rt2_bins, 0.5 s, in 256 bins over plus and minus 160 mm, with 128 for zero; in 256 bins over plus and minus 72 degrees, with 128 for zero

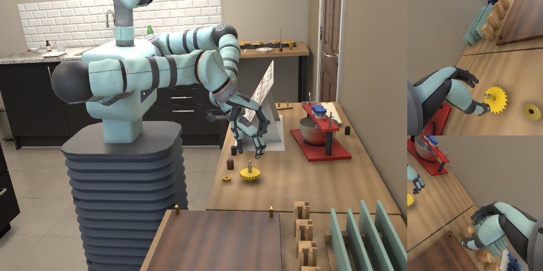R 450 -369 252, 0 0 -100, 98 20 0, 46, tips 12 10 105, 20 68 106, 5 69 105. L 443 -147 98, 0 1 -100, -87 50 0, 50, tips 13 -8 104, 20 -71 105, 5 -70 106. Base. Camera 488 -1271 605, -15 92 -36, 99 14 -7

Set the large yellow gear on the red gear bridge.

0 128 128 128 128 128 128 108 128 128 128 128 128 128 128 128 128 128 127 96 128 128 128 142 128 122 128 128 134 128 128 135 127 128 128 128
